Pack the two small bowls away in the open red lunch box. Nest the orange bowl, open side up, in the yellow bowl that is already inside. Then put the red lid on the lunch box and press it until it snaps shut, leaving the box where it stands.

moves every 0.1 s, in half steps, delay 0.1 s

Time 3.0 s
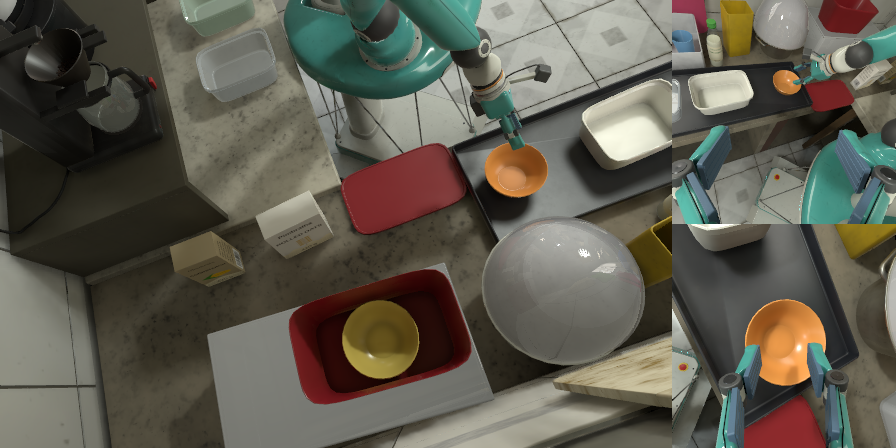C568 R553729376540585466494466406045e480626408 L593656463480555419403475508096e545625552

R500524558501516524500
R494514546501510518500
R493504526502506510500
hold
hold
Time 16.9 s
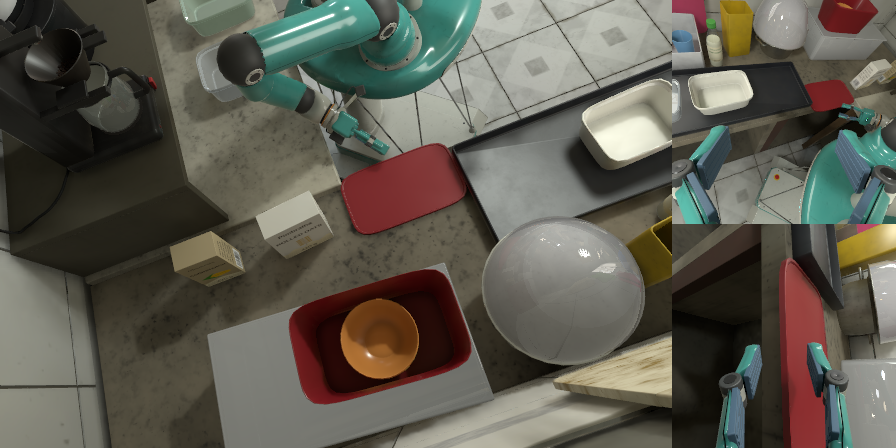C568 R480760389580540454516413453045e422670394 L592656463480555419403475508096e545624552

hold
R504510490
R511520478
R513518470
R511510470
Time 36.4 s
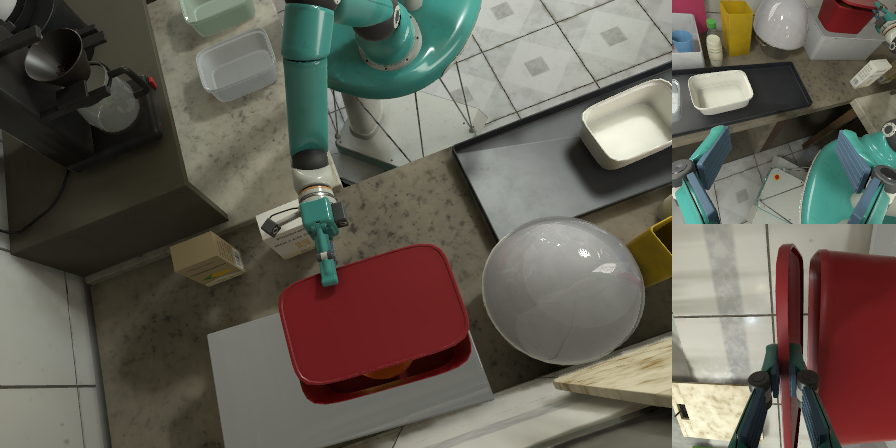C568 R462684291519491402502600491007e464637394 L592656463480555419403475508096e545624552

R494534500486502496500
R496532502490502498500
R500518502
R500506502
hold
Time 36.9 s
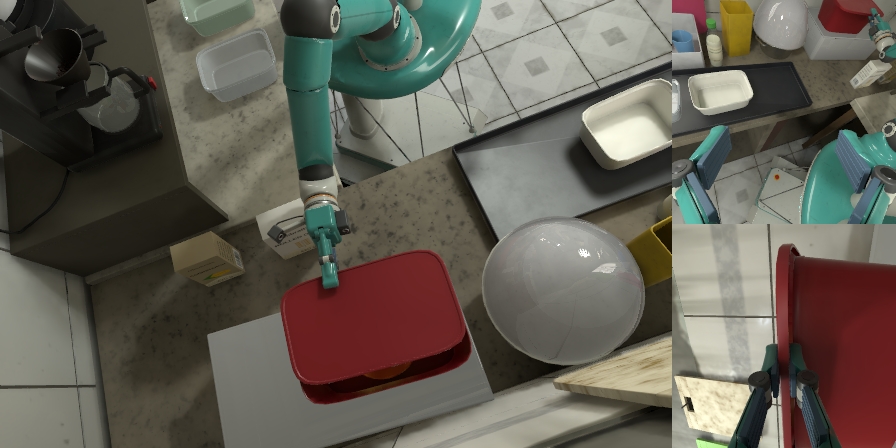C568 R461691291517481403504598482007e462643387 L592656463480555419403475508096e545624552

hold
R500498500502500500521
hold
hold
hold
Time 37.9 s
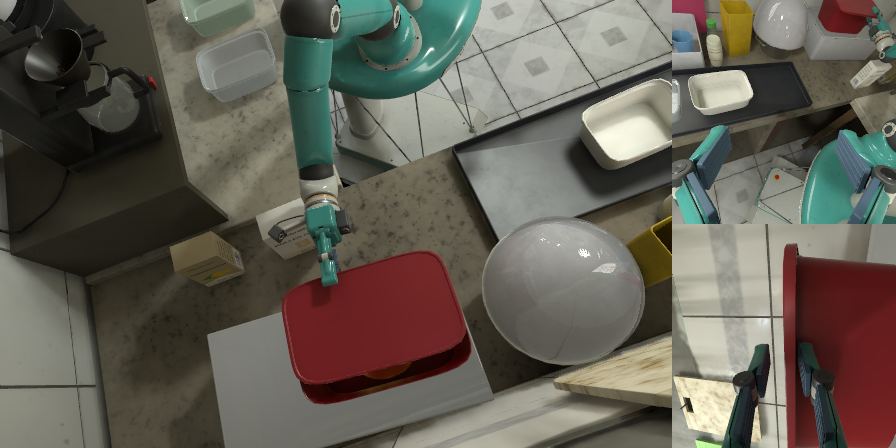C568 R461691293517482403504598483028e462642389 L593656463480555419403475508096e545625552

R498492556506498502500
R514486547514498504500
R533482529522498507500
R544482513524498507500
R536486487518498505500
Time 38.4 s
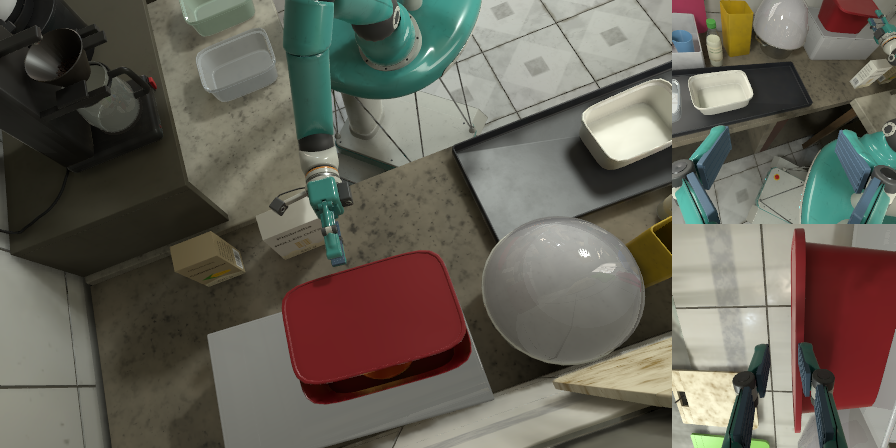C568 R466688303519496402500600496028e466632401 L593656463480555419403475508096e545624552

R523492467
R514498454
R511500458
R509496468
R507496478
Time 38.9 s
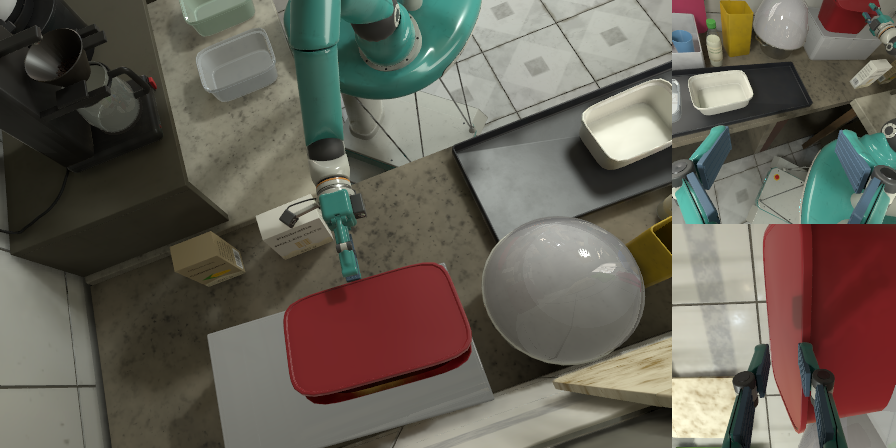C568 R470688294519500402500600500028e466633399 L592656463480555419403475508096e545625552

R502498488
hold
R498500508
R495498516
R496496514
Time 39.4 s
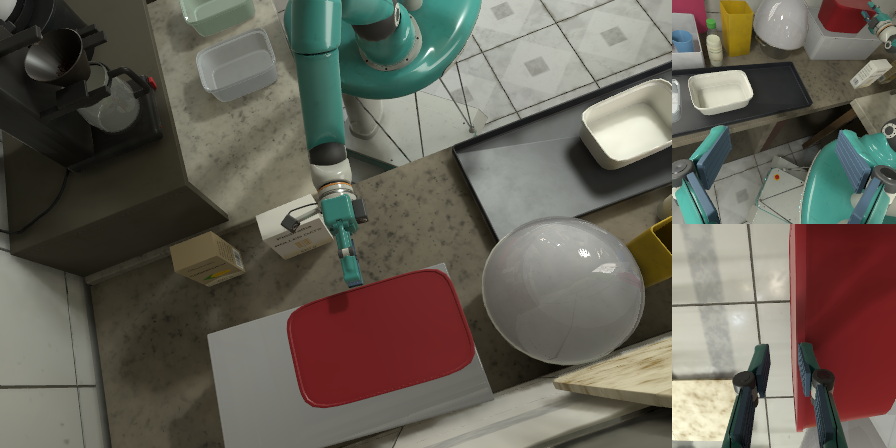C568 R471688293519500402500600500028e466634397 L593656463480555419403475508096e545625552

hold
hold
hold
R500472496506502500472
R500450490512504500500
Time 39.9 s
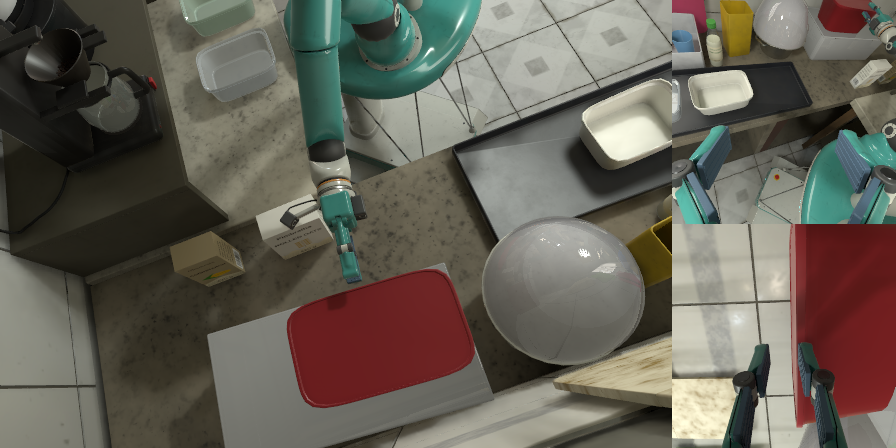C568 R470686294518502402500600502028e467632400 L592656463480555419403475508096e545625552

R505452476520508499500
R507472464530512499500
R509488458534514499500
R509496458534512499500
R509498460536512499500
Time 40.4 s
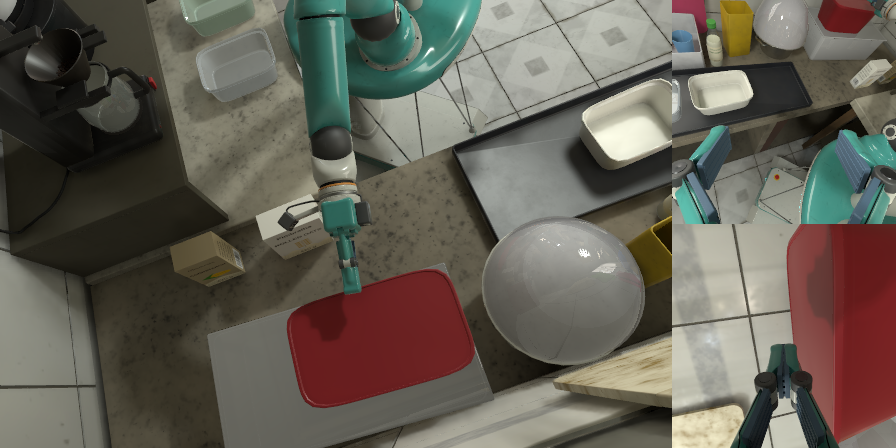C568 R472679286510523403502597523000e469629405 L593656463480555419403475508096e545624552

R509498462536512499500
R509500464536512501500
R509502464536512501500
R513500464536514501500
R515500466534514501500
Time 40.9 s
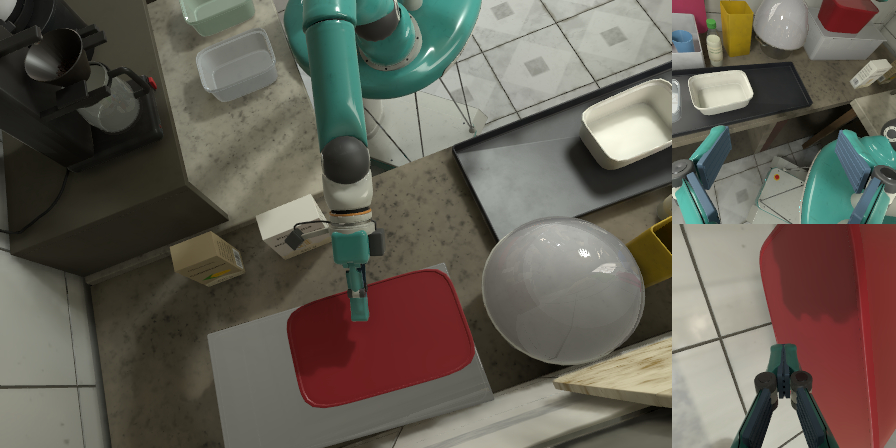C568 R476679274499556417506583556000e472635394 L592656463480555419403475508096e545625552

R515498470532514503500
R515500474530514503500
R513500482526512503500
R508502490518510501500
R502500496508506500500
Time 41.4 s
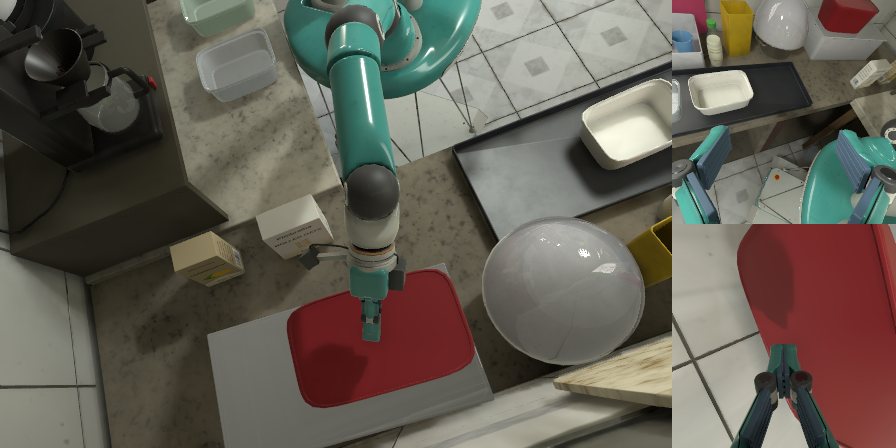C568 R480680269490575435512566574000e480649377 L593656463480555419403475508096e545625552

hold
hold
R500496500500500500500
R500498500
hold
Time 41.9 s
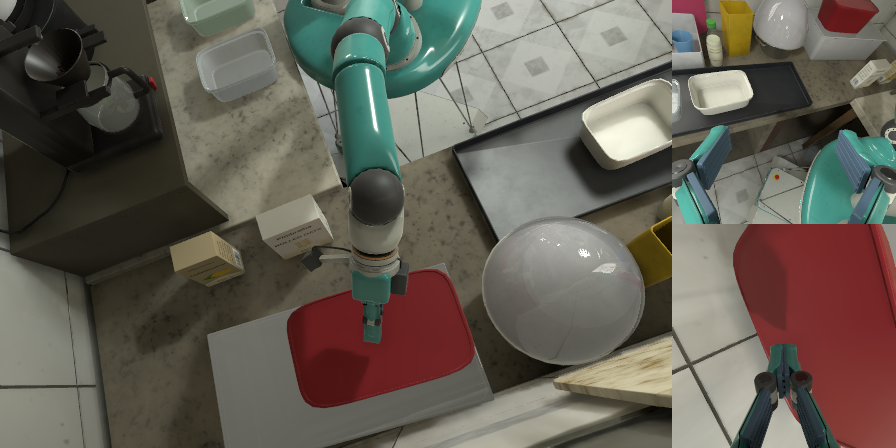C568 R480681268489576436513565574000e480651376 L593656463480555419403475508096e545625552

R498500500
R498520500
R500540500
R500544500
R498536498
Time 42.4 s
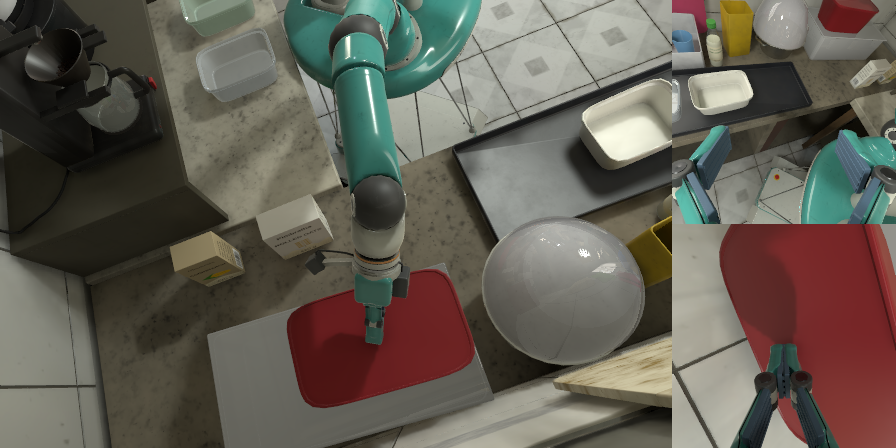C568 R480686268489576435513565574000e480650377 L593656463480555419403475508096e545625552

R498534498
R498546498
R498558496
R498568494
R498568494
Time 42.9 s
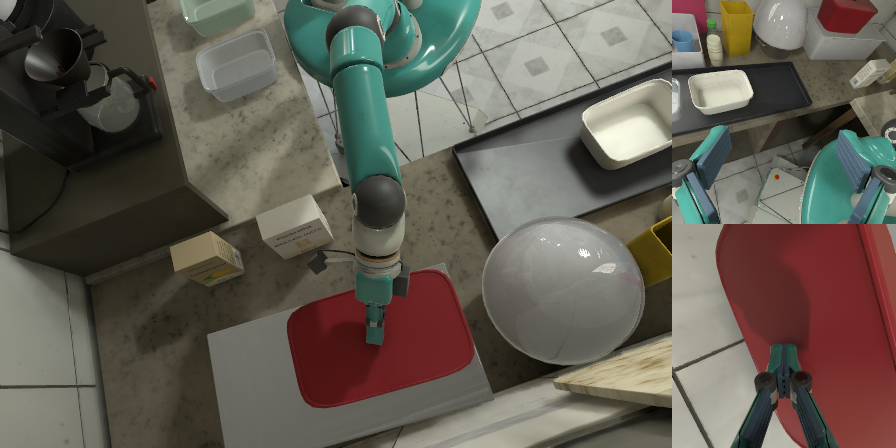C568 R480688268489572432513569571000e479648378 L593656464480554418403475508096e545624552

R498564494
R498546496
R498526496
R498498498
R498474500
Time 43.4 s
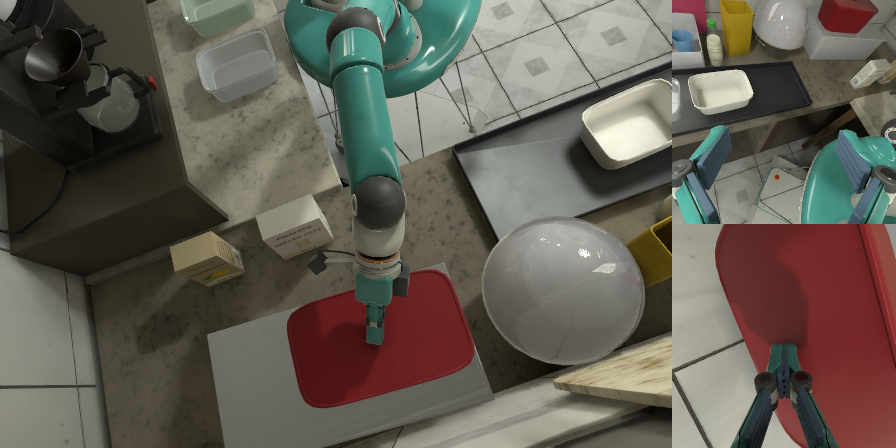C568 R480688268489575434513567573000e479649378 L593656463480555419403475508096e545625552

R498458502
R500454504
R500472502
hold
hold
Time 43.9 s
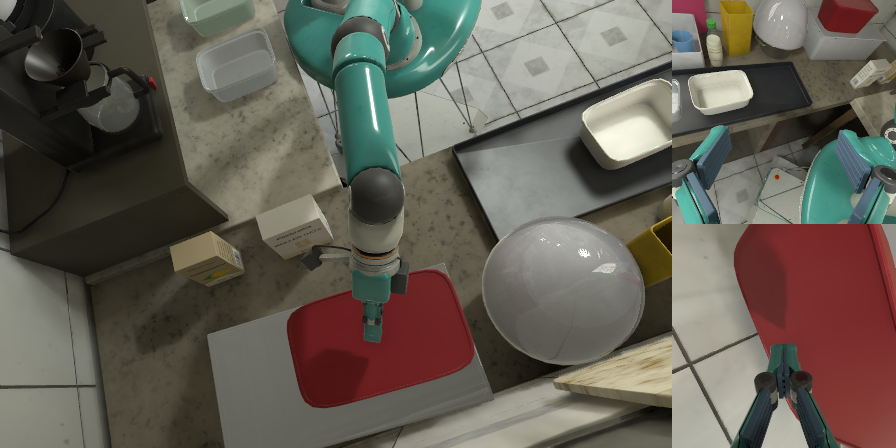C568 R480680269489576435513566574000e480651376 L593656463480555419403475508096e545625552

hold
R499482528502498498540
R500468556506496496540
R501452582508496494540
R503448594512496492540
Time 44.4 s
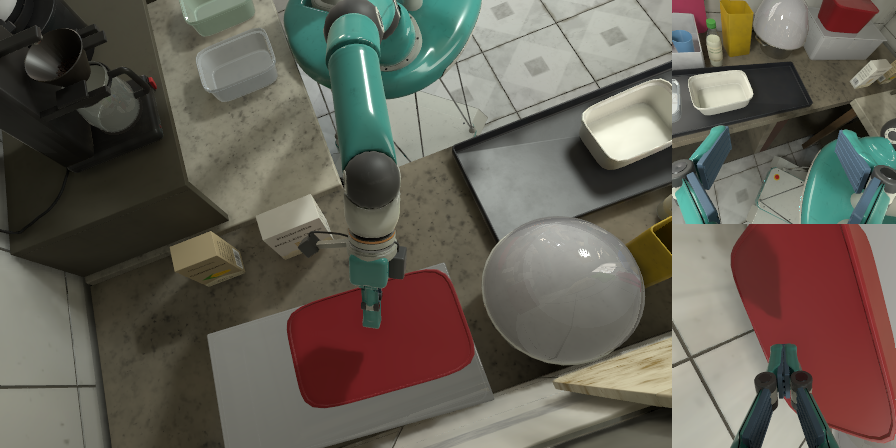C568 R480675278492578438513563577000e478641385 L593656463480555419403475508096e545625552

R503448598512496492540
R501452592512496492540
R499460576510496492540
R500470556508496494540
R501484530506498498540
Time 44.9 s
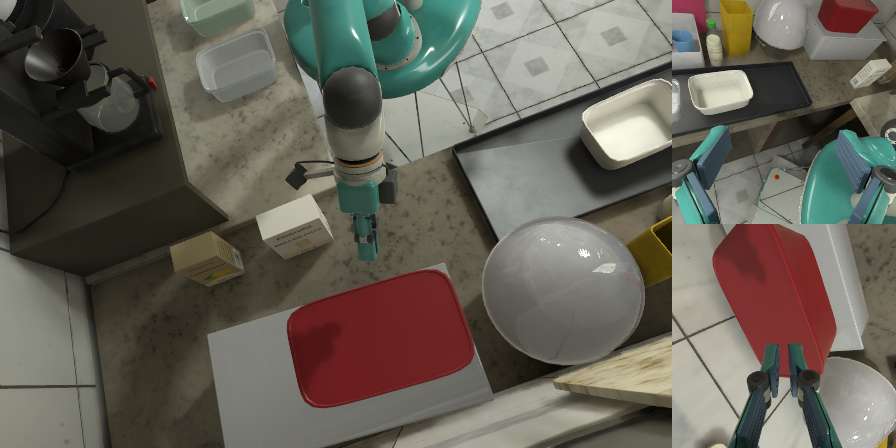C568 R480664299498583444514556582014e474631400 L592656463480555419403475508096e545625552

R500494508502500500540
R500498500502500500540
R500498500500500500540
R500498500500500500533
hold
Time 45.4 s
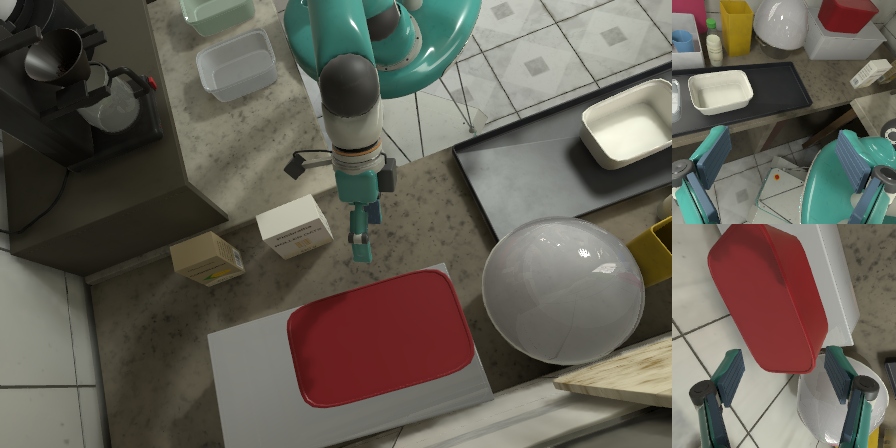C568 R481663301499584445513554583090e473630403 L592656463480555419403475508096e545625552

hold
hold
R498498500
hold
hold
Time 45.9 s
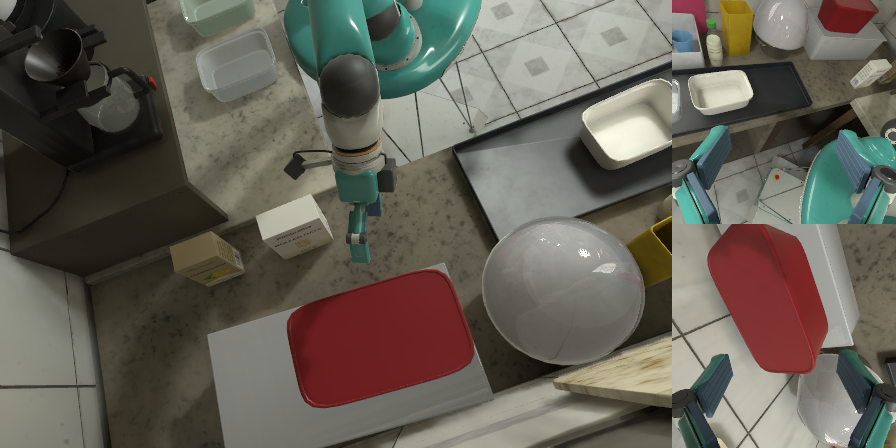C568 R481663301499584446514554583096e473630403 L592656463480555419403475508096e545625552

hold
hold
hold
hold
hold
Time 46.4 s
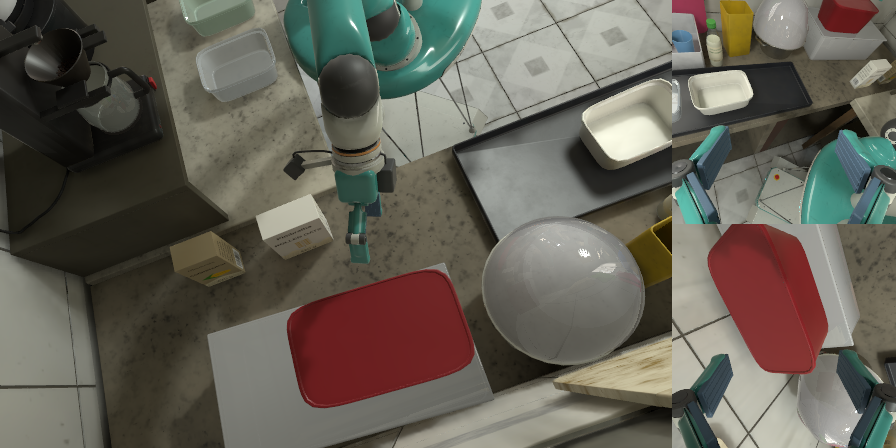C568 R481663301499584446514554583096e473630403 L593656463480555419403475508096e545625552

done
